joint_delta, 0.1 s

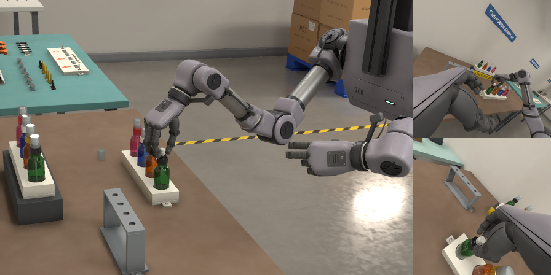R joints 49 -12 81 -6 -92 -7, 677 -170 138, 2 -1 -100, 98 18 2, 23, tips 15 28 124, 22 65 125, 5 66 126, -11 41 65, -27 38 59. L joints 25 42 115 100 -71 44, 501 203 251, -26 -90 -34, -96 28 0, 63, tips 15 -8 125, 24 -86 125, 5 -86 126, -11 -40 66, -27 -38 59. Torso joints 388. Base. Camera 1465 1259 787, -51 -79 -35, -85 53 5

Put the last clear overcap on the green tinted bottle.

R503500500500496500499t500501500i500500500m500499500r500500500l500500501 L500500500500500500499t500500500i500499500m500500500r500499500l500500499
